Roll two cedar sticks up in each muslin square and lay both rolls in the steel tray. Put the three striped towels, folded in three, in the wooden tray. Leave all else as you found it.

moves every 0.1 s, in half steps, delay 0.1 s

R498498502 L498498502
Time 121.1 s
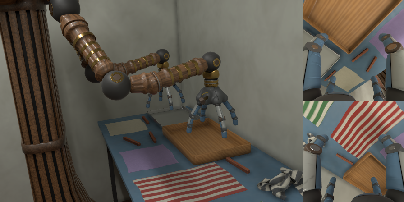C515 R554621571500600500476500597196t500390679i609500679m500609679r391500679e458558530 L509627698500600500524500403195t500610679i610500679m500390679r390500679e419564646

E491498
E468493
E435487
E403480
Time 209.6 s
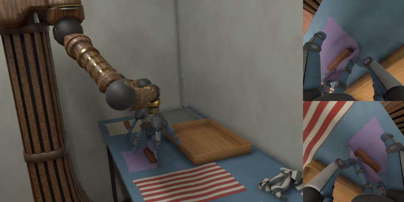C515 R489660615500600500476500597000t500492680i615500677m500510680r385500677e462565517 L479659655500600500476500597000t500509680i616500677m500491681r384500677e433599748

R470504495 L470504495
R470506495 L472508495
R474508496 L472510495
R474512496 L472510495
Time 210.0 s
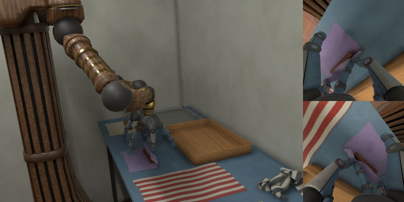C515 R483661613500600500476500597000t500492680i615500677m500510680r385500677e459566515 L473661654500600500476500597000t500509680i616500677m500491681r384500677e430601748

R474514496 L474512496
R476514496 L476516496
R478516497 L478518497
R482514498 L482514498
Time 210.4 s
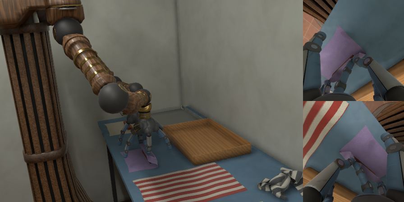C515 R478665612500600500476500597000t500492680i615500677m500510680r385500677e456567514 L468665652500600500476500597000t500509680i616500677m500491681r384500677e427603748

R486510499 L488510499
L494504500
hold
hold
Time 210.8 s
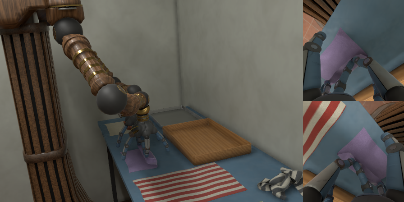C515 R477666611500600500476500597000t500492680i615500677m500510680r385500677e455568514 L466666652500600500476500597000t500509680i616500677m500491681r384500677e426603748

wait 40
R496502501 L494502499
R492506500 L492506498e504498501
R490510500 L490512500
R488512497 L489514501
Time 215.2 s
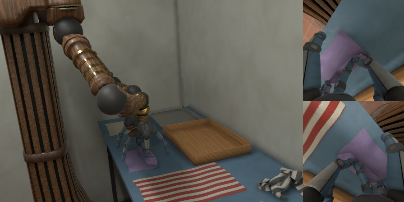C515 R476668611500600500476500597000t500492680i615500677m500510680r385500677e455568514 L466667652500600500476500597000t500509680i616500677m500491681r384500677e426603748

R488514497 L488516499
R490516500 L490516500
R492516500 L490516500
R492516500 L492516500
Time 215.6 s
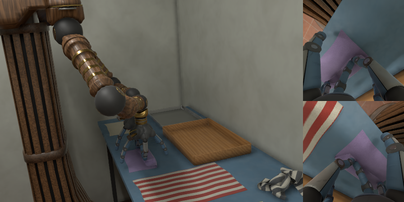C515 R474671611500600500476500597000t500492680i615500677m500510680r385500677e453569514 L464671651500600500476500597000t500509680i616500677m500491681r384500677e425604748

R492516500 L492518500
R494516500 L494518500
R496514501 L496514501
R496510501 L496508501
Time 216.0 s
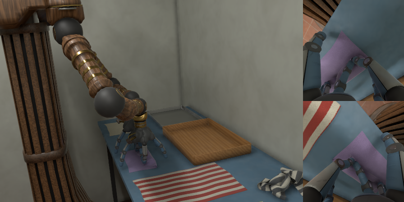C515 R473676610500600500476500597000t500492680i615500677m500510680r385500677e453571515 L463676651500600500476500597000t500509680i616500677m500491681r384500677e424605748

hold
L498500501
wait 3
R498498500t500523485m500469478r499500500 L497498503t500477485m500532476
R499498498t500514490i508500496m500479485r492500496 L497498505t500486490i508500496m500522484r492500496
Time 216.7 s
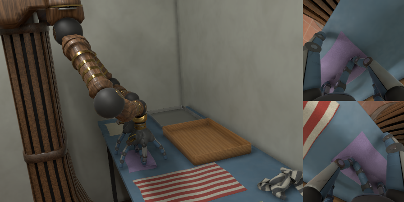C515 R473676610500600500476500597000t500492680i615500677m500510680r385500677e452571515 L462676651500600500476500597000t500509680i616500677m500491681r384500677e424605748

R499500496t500496496i517500491m500499494r483500491 L497500505t500504497i520500489m500501494r481500489
R499500496t500485500i525500485m500513499r478500487 L497500505t500512499i520500488m500485500r478500486
R499498496t500483501i517500489m500516500r481500487 L496498507t500516501i516500489m500484500r481500487
R499498498i514500489r486500489 L496498507t500513502i514500489m500485502r488500491
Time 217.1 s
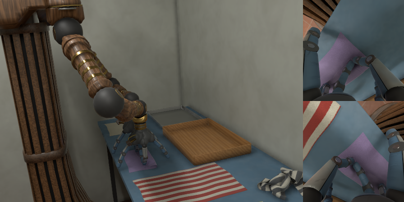C515 R473676609500600500476500597020t500479679i638500664m500519677r362500664e452570514 L462676652500600500476500597019t500520678i636500665m500481678r362500664e423604749

R497498497m500507502 L497500505t500505500m500494500r492500494
R497498495t500499500m500502501 L495500505t500501500
R499498496 L494498507
R499500496 L496498507
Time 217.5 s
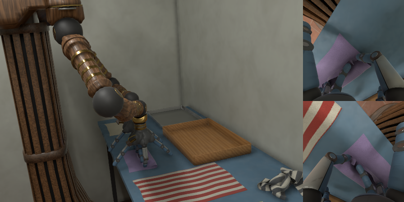C515 R473676608500600500476500597031t500475679i646500658m500525679r355500658e452569513 L461676653500600500476500597031t500525679i646500658m500475678r354500658e423604750

R499500496 L497500505
R499498496 L497500505
hold
hold
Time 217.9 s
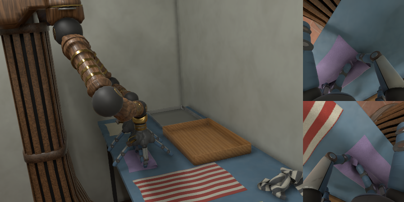C515 R473676607500600500476500597031t500475679i646500658m500525679r355500658e451569513 L461676654500600500476500597031t500525679i646500658m500475678r354500658e423604751

hold
hold
R496492499 L495492503
R497484497e493498494 L495484505
R495478497e494494492 L493476504
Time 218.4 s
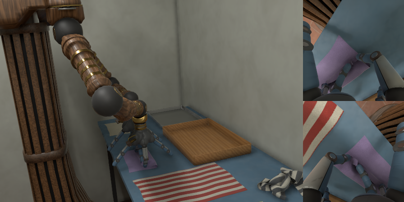C515 R473675606500600500476500597031t500475679i646500658m500525679r355500658e451568512 L461675655500600500476500597031t500525679i646500658m500475678r354500658e423604752

R493472496 L492472506
R496470493 L493470511
R500472492 L493470513
R500472492 L494472515
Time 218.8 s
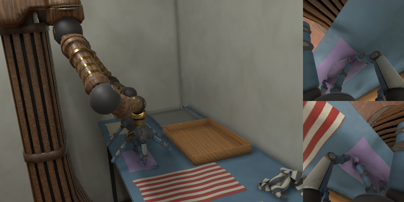C515 R473669605500600500476500597031t500475679i646500658m500525679r355500658e450565509 L460668656500600500476500597031t500525679i646500658m500475678r354500658e423603754

R500472492 L496474517
R500472492 L495474519
R502472490 L493474519
R502474490 L494472517
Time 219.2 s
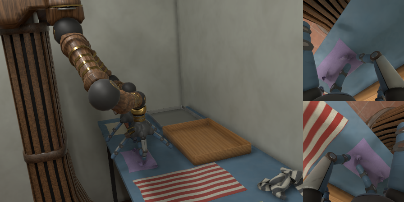C515 R473662602500600500476500597031t500475679i646500658m500525679r355500658e450560507 L459662660500600500476500597031t500525679i646500658m500475678r354500658e422601758

R502474492 L496474517
R500478494 L496478516
R499484496 L497486512
L497492505
